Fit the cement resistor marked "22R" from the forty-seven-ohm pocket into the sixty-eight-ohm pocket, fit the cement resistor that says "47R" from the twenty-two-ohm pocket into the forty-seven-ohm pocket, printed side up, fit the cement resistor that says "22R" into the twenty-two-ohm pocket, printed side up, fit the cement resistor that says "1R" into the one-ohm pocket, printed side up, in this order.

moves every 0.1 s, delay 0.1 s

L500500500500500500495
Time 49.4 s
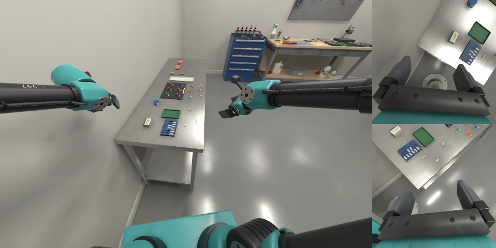C545 R545591368460570559567479571094 L403588366487585551597500525094

L501501501500501500500
L503502502499502500495
L508506505499504500495
L514510510499505500495
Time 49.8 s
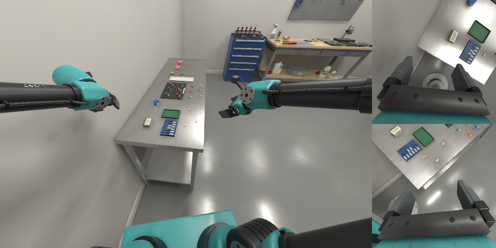C545 R545591368460570559567479571094 L404590367488586550598500522084

L521515515498505499495
L528520520498505499495
L532524523499505500495
L535527525499505500495
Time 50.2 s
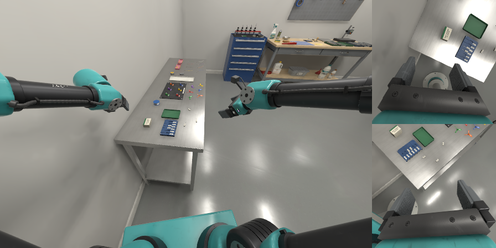C545 R545591368460570559567479571094 L416598375493587549599500515074

L536529526498505500495
L536530526498505500495
L536531526499505499495
L536531526499505499495
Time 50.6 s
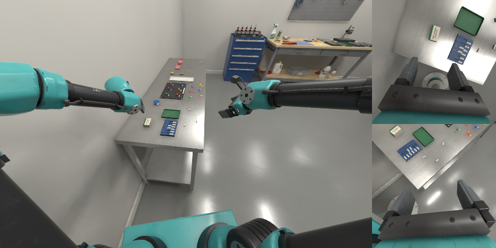C545 R545591368460570559567479571094 L432611387497588547600500507064

L534531525499504500495
L534532525499504500495
L534534525499505500495
L533535525499505500495
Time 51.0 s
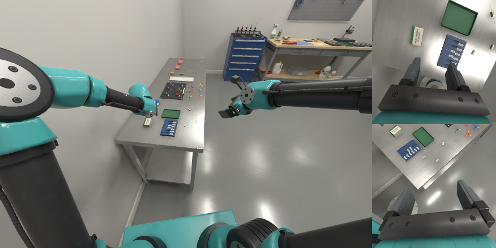C545 R545591368460570559567479571094 L445623396499589545600500502054

L530535523499504499495
L527534521499504500495
L523532518499505500495
L518529514499504500495
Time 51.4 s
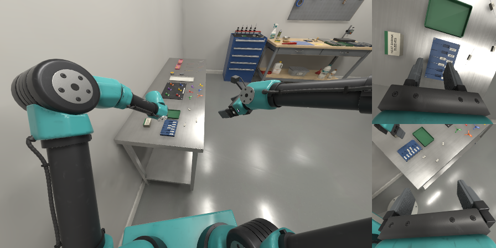C545 R545591368460570559567479571094 L459640407502590543600500494044

L512525511499504500495
L508522508500503500495
L505517506500502499495
L503513503499502500495
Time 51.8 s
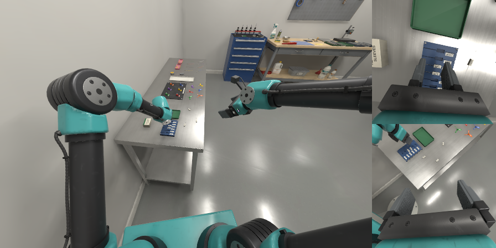C545 R545591368460570559567479571094 L463650411505591542599500489034

L500506501500502500496
L500503500
L500501500500500500500
hold
